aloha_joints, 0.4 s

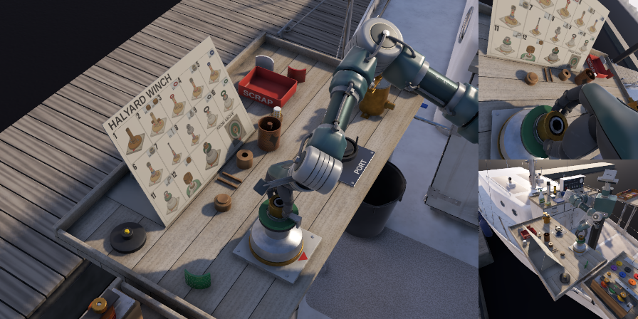R joints 115 22 -112 100 87 -102 137, 532 -75 159, 0 1 -100, 41 -91 -1, 40, tips 15 17 124, 24 72 125, 6 72 125, -10 43 56, -22 42 51. Torso joints 658. Base. Camera 584 729 1094, 3 -70 -71, -100 -6 1
[2.016, 0.384, -1.951, 1.753, 1.518, -1.783, 2.397, 0.41, 0.015, 0.017, 0.124, 0.024, 0.072, 0.125, 0.006, 0.072, 0.125, -0.010, 0.043, 0.056, -0.022, 0.042, 0.051, 0.658, 0.000, 0.000, 0.000]

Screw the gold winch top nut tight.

[2.022, 0.367, -1.963, 1.727, 1.551, -1.795, 2.418, 0.40, 0.015, 0.016, 0.124, 0.024, 0.073, 0.125, 0.006, 0.073, 0.125, -0.010, 0.044, 0.055, -0.021, 0.042, 0.050, 0.658, 0.000, 0.000, 0.000]
